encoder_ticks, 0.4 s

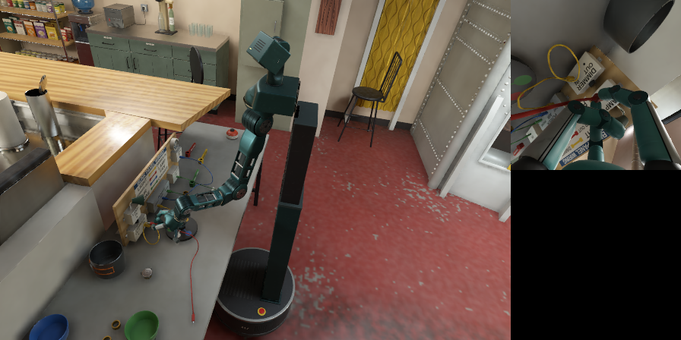R joints -49 10 94 -18 -98 41, 472 248 157, 84 -4 -54, 54 15 83, 20, tips 0 29 103, 12 7 148, -11 7 148. Torso joints 754. Base. Camera -64 1150 1269, 9 -79 -61, -98 -18 8
1496,2163,3121,1843,933,2511,20,0,29,103,12,7,148,-11,7,148,754,0,0,2048

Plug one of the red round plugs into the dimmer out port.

1618,2224,2940,2003,1023,2486,5,0,29,103,-1,-1,139,1,-1,140,754,0,0,2048
